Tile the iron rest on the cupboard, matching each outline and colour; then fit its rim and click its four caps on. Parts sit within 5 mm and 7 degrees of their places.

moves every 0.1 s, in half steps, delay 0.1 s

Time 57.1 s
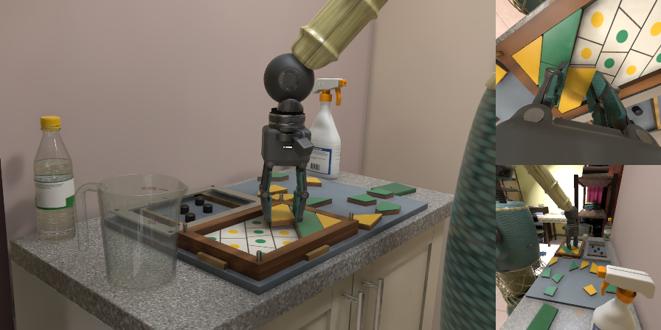C513 R517571468500600500400500492053e601427465

hold
hold
R500490500
R501478504
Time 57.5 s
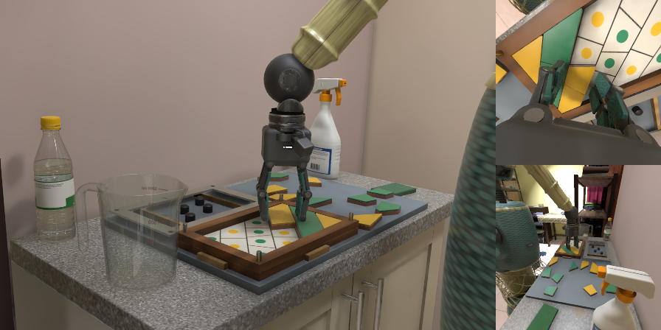C513 R518571468500600500400500492054e601427465

R507470523500490500500
R513472546500480500500
R520482576500468500500e546512573
R523494593500458500500e549522594
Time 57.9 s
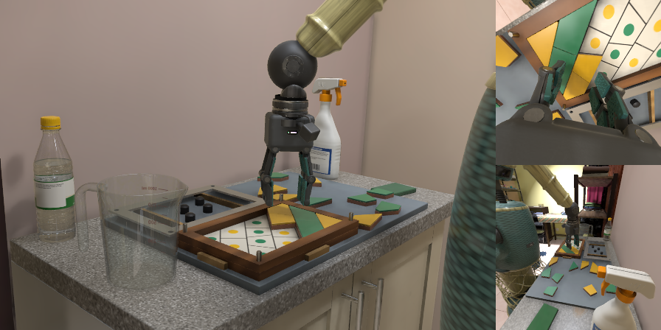C513 R520565475500600500402500482054e607426469

R524502603500454500500e550528599
R526502603500454500500e551532593
R526502601502454499500e553536588
R526500601502454499500e554538584
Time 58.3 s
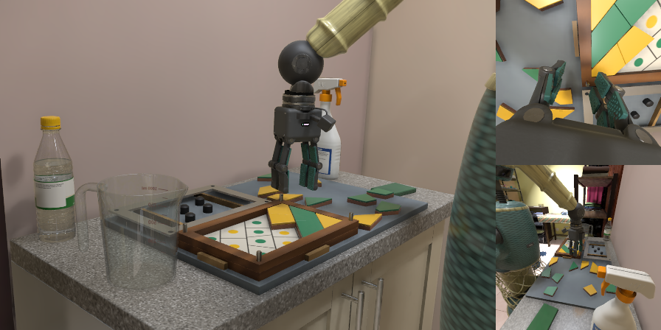C513 R525565497500600499414499450054e618432490

R526500601500452500500
R526500601500452500500
R526502601503454501500
R526500601503456501500
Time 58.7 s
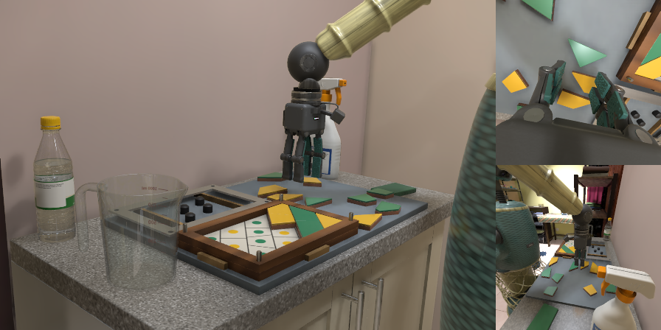C513 R531565520500600499437499422054e631441508

R526500601502454499500e550550564
R525502599502454499500
R525506599500456500500
R522512590501460502500
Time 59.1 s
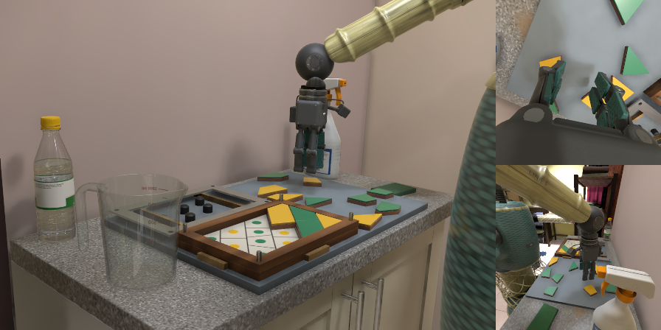C513 R538565545500600499471499404054e644455525

R514524556503468501500
R504530526502476499500e503528522
R499522504502486499500e498518513
hold
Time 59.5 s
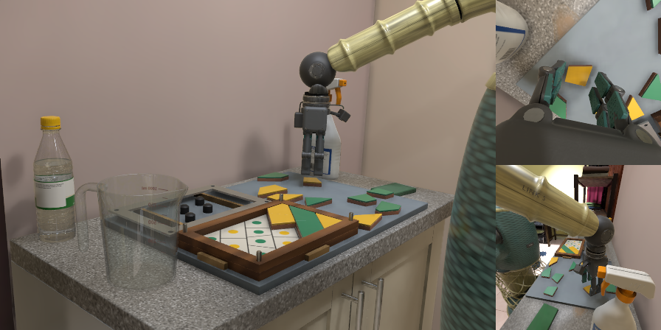C513 R540570553500600499489499401054e646461530

R499500498
hold
hold
hold
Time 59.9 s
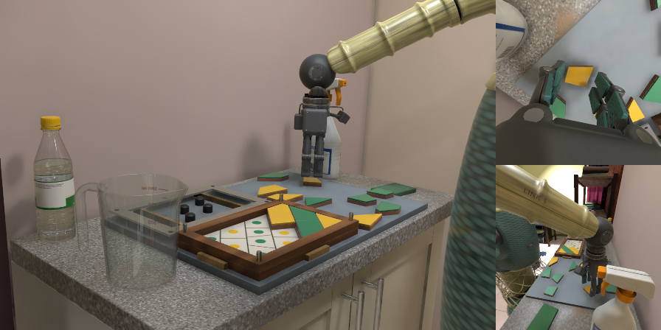C513 R540571553500600500490500401054e646462531

R500510500
R500520500
R500522500
R500516500500502500482
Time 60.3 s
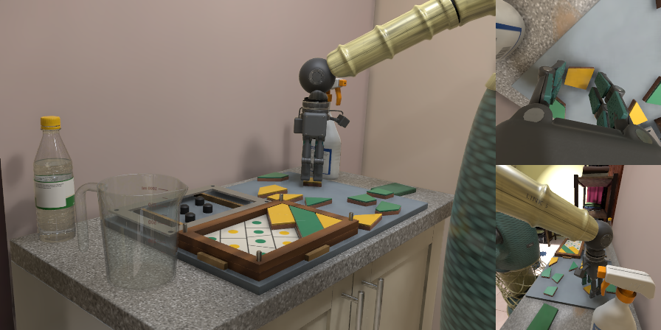C513 R540574553500600500490500401054e646462531

R499508498
R499504498500500500500
hold
R500500500
R500492500
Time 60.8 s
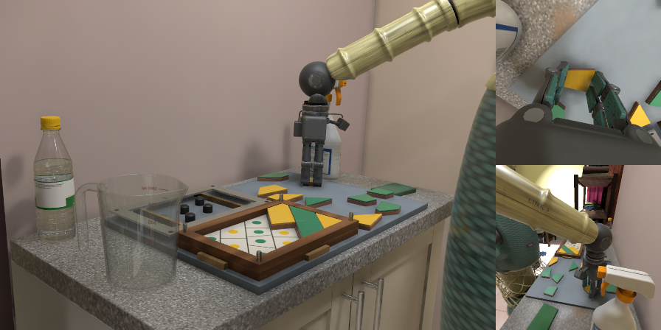C513 R540575553500600500489500401043e645463531

R499478498500498500490
R498456488500490500500e515490493
R493442473500478500500e518486490
R487448445500466500500e511484488
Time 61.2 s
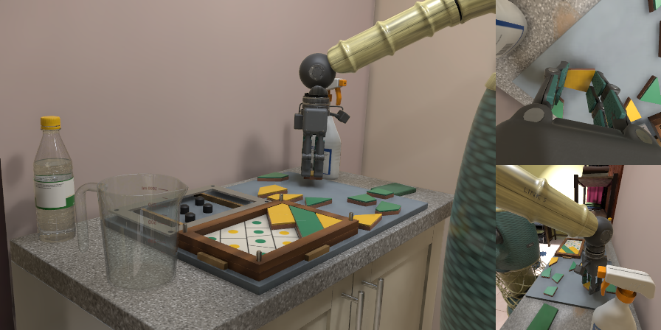C513 R539569551500600500495500400043e646462530

R482464418500456500500e500486487
R477480402500452500500e491488490
R476492398500450500500e481494493
R477500400498452501500e478498497
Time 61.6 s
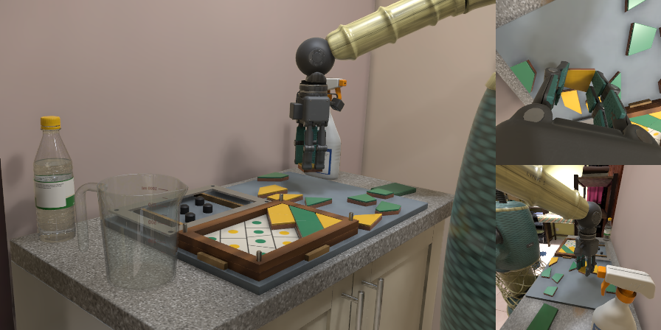C513 R535562533500600501528501404043e647458528

R478502398498452501500e474498498
R478500398498452501500e470498497
R476498398498450501500e465498494
R476498398498450501500e460500494
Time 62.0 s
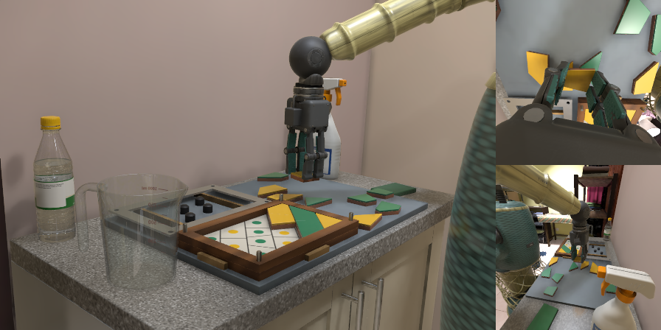C513 R530562511500600501561500421043e641457526

R477500400498452501500e456500495
R478500398498452501500e452502494
R476500398498452501500e449502493
R476500398498452501500e444502490
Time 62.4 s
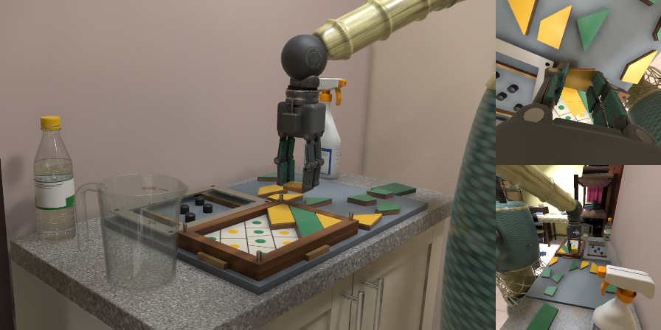C513 R525562489500600500586500448043e631456524

R476498398498452501500e441504487
R476500398498452501500e439506486
R477502402498452501500e436508485
R482510418498458501500e442510489
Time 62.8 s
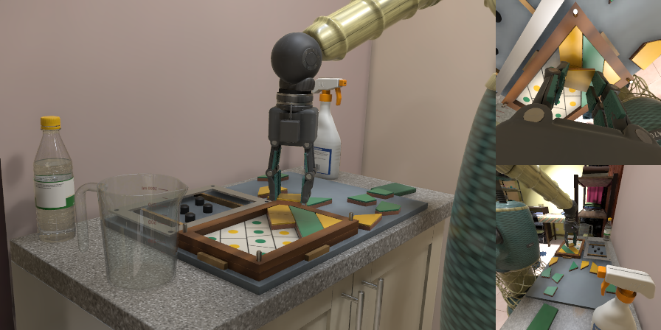C513 R520562467500600500598500483043e618456521

R487520439500466500500e449516493
R492528467498476501500e465518503
R497528490498486501500e482516508
R500522500e492512507
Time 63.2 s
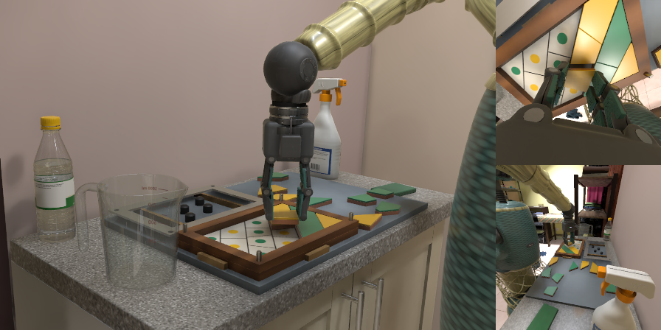C513 R518567456501600500600499506043e607459519

R500518500
R500512500
R500508500
hold
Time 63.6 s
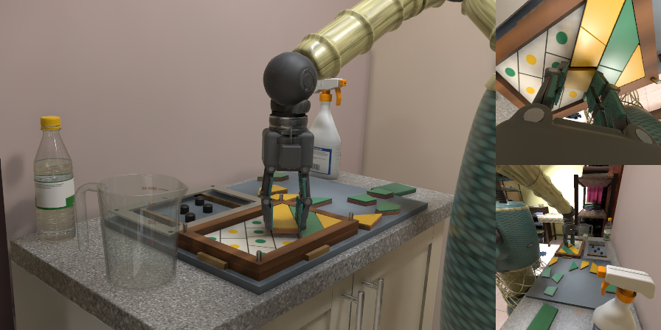C513 R518571456500600500600500507043e606461520

hold
hold
R503498503500498500500
R504500505
hold
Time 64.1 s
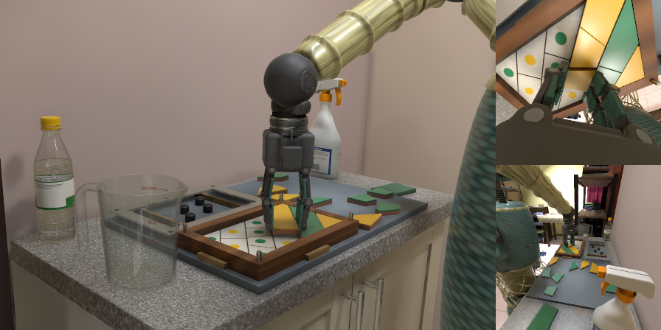C513 R518571456500600500600500508043e606461520

R501502502500500500510
R500502500500500500508
hold
hold
